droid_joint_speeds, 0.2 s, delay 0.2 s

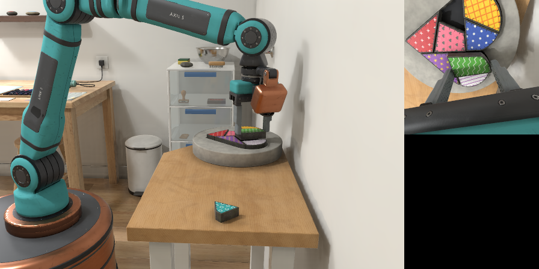R joints 25 18 86 0 76 50, 758 -326 74, 0 0 -100, 97 26 0, 67. Camera 601 -1197 329, 3 95 -30, 100 -4 0

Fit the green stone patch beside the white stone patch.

[0.00, 0.01, 0.04, 0.00, -0.04, 0.00, 0.45]
